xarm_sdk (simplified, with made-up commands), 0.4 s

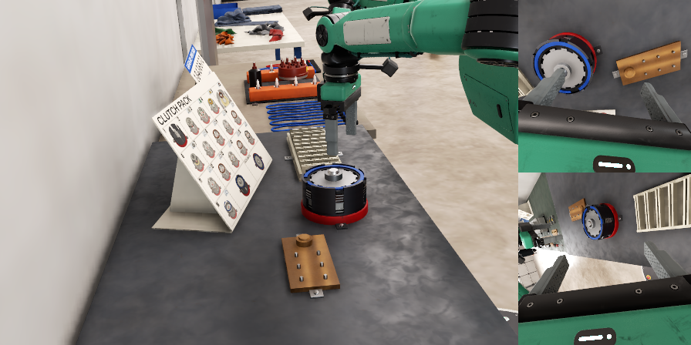R 447 -238 1151, 26 69 -68, -1 -70 -71, 110. L 505 167 1073, 0 0 -100, 48 88 0, 110. Camera 699 1196 1450, -2 -92 -39, -100 5 -7
right.set_servo_cartesian([446.6, -237.8, 1151.1, -133.7, -10.3, -11.2])
right.set_gripper_position(849)
left.set_servo_cartesian([505.2, 166.9, 1072.7, -179.8, 0.0, 151.3])
left.set_gripper_position(850)

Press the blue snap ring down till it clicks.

right.set_servo_cartesian([446.6, -237.6, 1151.2, -133.6, -10.3, -11.2])
left.set_servo_cartesian([506.1, 189.9, 1086.1, -179.9, -0.2, 151.2])
